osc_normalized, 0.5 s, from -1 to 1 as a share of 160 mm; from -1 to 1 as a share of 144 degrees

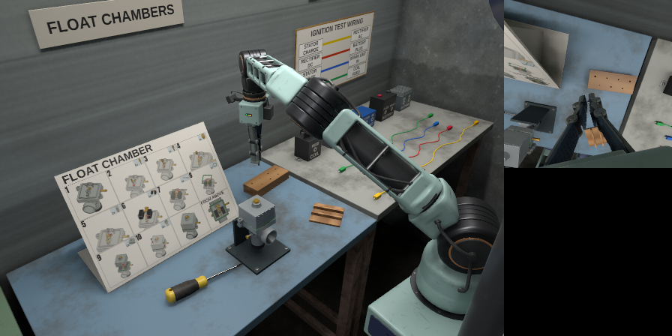R 631 59 157, 0 0 -100, 59 -81 1, 7. Base. Camera -198 622 719, 71 -47 -52, -56 -82 -3

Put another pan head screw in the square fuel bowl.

[-0.218, 0.776, 0.189, 0.002, -0.002, 0.216, 0.99, 0.000, 0.000, 0.000]
